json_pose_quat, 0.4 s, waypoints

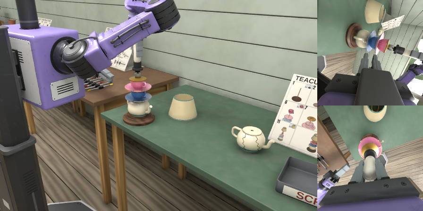R 449 -142 329, 0 0 -100, -35 -94 0, 31. L 433 30 185, 8 -91 -40, 4 -39 92, 14. Base. Camera -458 -942 594, 74 55 -40, 60 -80 0
{"right": {"position": [0.449, -0.142, 0.329], "rotation": [0.000, -0.984, 0.177, -0.001], "gripper": 0.031}, "left": {"position": [0.433, 0.030, 0.185], "rotation": [0.549, 0.835, 0.036, 0.023], "gripper": 0.014}, "base": [0.000, 0.000, 0.000]}

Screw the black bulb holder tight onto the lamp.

{"right": {"position": [0.448, -0.141, 0.329], "rotation": [-0.003, -0.756, 0.654, 0.000], "gripper": 0.027}, "left": {"position": [0.434, 0.030, 0.185]}}
